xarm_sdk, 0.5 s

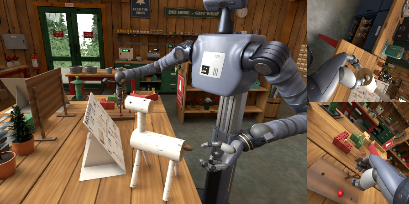R 313 -631 128, -1 0 -100, -44 -90 0, 32, tips 15 23 124, 21 70 126, 4 70 125, -13 71 122, -28 73 109. L 373 214 186, 73 -67 9, -39 -32 86, 38, tips 15 -21 124, 24 -74 125, 6 -74 125, -10 -40 66, -22 -40 60. Base. Camera 832 552 562, -54 -77 -33, -83 56 2
right.set_servo_cartesian([313.1, -630.9, 127.8, 179.9, 0.4, -26.1])
right.set_gripper_position(284)
right.move_thumb(15.3, 23.1, 124.3)
right.move_index(21.2, 70.0, 125.6)
right.move_middle(4.3, 70.4, 125.2)
right.move_ring(-12.9, 71.3, 121.8)
right.move_little(-27.6, 73.1, 109.2)
left.set_servo_cartesian([373.5, 213.9, 186.4, 84.2, -29.9, 50.2])
left.set_gripper_position(336)
left.move_thumb(14.7, -20.7, 124.2)
left.move_index(24.0, -73.5, 125.2)
left.move_middle(6.1, -73.7, 125.0)
left.move_ring(-9.8, -40.1, 65.6)
left.move_little(-21.5, -39.5, 59.8)
base.move(0.0, 0.0, 0.0)

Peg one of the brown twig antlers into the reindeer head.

right.set_servo_cartesian([314.3, -630.5, 73.9, 180.0, -0.2, -26.1])
right.set_gripper_position(282)
right.move_thumb(15.4, 22.8, 124.4)
right.move_index(21.2, 69.9, 125.3)
right.move_middle(4.3, 69.9, 125.5)
right.move_ring(-12.9, 71.2, 121.8)
right.move_little(-27.9, 72.5, 108.9)
left.set_servo_cartesian([373.7, 213.9, 186.4, 84.2, -29.9, 50.2])
left.set_gripper_position(334)
left.move_thumb(14.8, -20.5, 124.2)
left.move_index(23.9, -73.6, 125.1)
left.move_middle(6.0, -73.8, 125.0)
left.move_ring(-9.8, -40.1, 65.8)
left.move_little(-20.7, -39.4, 59.0)
base.move(0.1, 0.0, 0.0)
